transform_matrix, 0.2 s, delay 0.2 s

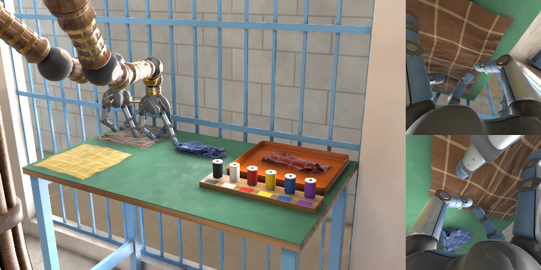R 759 23 -5, 0 0 -100, 93 -38 0, 9, tips 0 -17 170, 137 0 166, 0 12 167, -139 0 163. L 765 218 -5, 0 0 -100, -93 38 1, 9, tips 0 18 171, 139 0 163, 0 -11 167, -138 0 164. Base. Camera -658 -1056 618, 81 49 -33, 51 -86 -2
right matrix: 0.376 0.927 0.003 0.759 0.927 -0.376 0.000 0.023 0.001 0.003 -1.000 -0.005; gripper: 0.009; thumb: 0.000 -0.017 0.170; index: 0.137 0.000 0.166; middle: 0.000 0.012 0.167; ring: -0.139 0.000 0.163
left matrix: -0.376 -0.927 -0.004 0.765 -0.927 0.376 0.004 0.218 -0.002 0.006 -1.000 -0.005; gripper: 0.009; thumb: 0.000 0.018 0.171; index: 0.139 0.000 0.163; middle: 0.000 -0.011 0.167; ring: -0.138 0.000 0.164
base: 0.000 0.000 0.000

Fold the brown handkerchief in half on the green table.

right matrix: 0.376 0.927 0.004 0.759 0.927 -0.376 0.001 0.023 0.002 0.003 -1.000 -0.005; gripper: 0.037; thumb: 0.000 -0.028 0.179; index: 0.146 0.000 0.158; middle: 0.000 0.028 0.179; ring: -0.146 0.000 0.158
left matrix: -0.376 -0.927 -0.003 0.764 -0.927 0.376 0.004 0.218 -0.003 0.005 -1.000 -0.005; gripper: 0.037; thumb: 0.000 0.027 0.179; index: 0.146 0.000 0.158; middle: 0.000 -0.028 0.179; ring: -0.146 0.000 0.158
